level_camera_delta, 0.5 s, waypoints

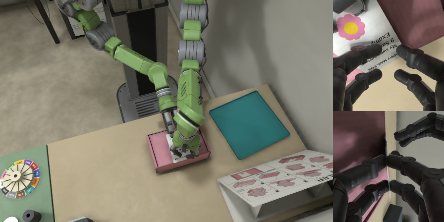R 43 928 412, 28 36 -89, 11 -93 -34, 0, tips 18 -7 146, 18 4 146, -18 7 146, -18 -5 147. L 78 931 339, 2 100 -4, 97 -2 -23, 16, tips 18 16 146, 18 -16 147, -18 -16 147, -18 16 146. Base. Camera 1826, 1 88 48, 100 -1 0

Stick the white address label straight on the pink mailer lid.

R501499500500500500501t500509496i500484492m500484491r500517491 L496531498500500501499t500500501i500500500m500500500r500500500 B500500500
